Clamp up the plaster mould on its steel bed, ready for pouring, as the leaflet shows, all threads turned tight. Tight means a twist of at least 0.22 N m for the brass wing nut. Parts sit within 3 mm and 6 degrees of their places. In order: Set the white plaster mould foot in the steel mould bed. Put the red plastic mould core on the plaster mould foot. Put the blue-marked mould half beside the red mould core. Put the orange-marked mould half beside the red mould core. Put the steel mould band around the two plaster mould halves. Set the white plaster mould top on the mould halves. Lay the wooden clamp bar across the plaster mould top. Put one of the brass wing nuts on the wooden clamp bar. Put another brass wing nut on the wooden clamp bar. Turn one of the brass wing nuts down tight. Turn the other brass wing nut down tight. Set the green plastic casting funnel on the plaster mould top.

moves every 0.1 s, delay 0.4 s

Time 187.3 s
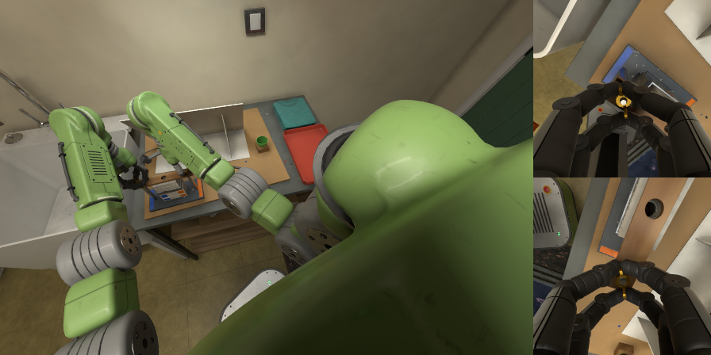C557 R427641351500600500435500576000t518493647i518506646m482509647r482496645e486603308 L389642339499600500561501579000t520505645i518492646m482500644r482508645e424595272

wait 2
Lt499487493i500525487m500519488r500477488
Lt501500500i500501500m500501500r500499500
Lt500501500i500499500m500499500r500501500
Lt500502500i500499500m500499500r500501500
Lt499502499i500500499m500499499r500501499
Rm500457467r500535474 Lt500503500i500499499m500498499r500502500
Lt499506501i500495499m500489501r500506500
Lt499507501i500495499m500486501r500507500
Lt498506501m500489502r500505500
Li500499500m500495501r500501500
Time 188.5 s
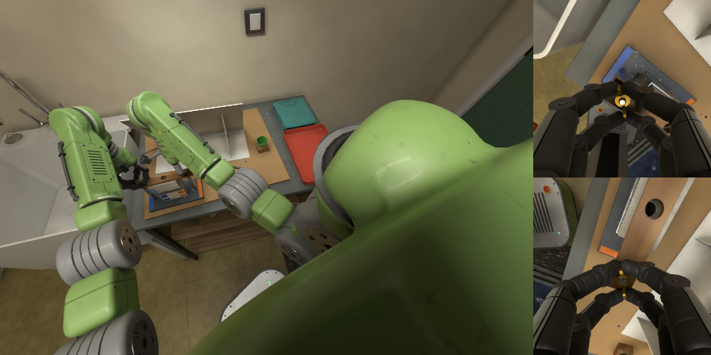C557 R427641351500600500435500576000t518493647i518506646m482509647r482496645e486603308 L389642339499600500561501579003t520507645i518488647m482496645r482511646e424594272

Lt499502501m500499501r500499500
hold
Lr500499500
hold
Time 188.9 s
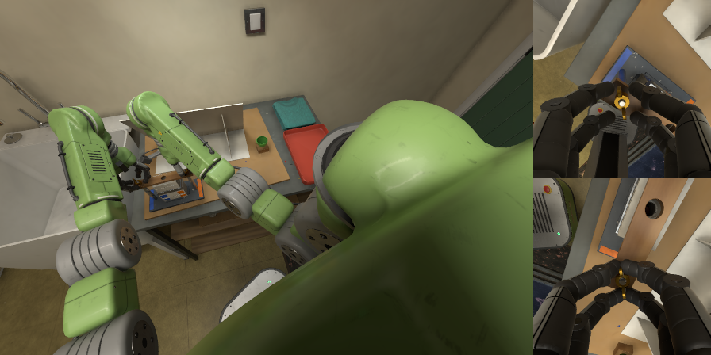C557 R427641351500600500435500576000t518493647i518505646m482509646r482496646e486603307 L389642339499600500561500579015t519515646i518484646m482484646r482518646e424594272

L501496498
L501490498
Re498501502 L501486499500490500500e498486502
L501487499500472500500
Rm500457466 L501491499500455500500
L501496498500446499500
L500498498501442500500
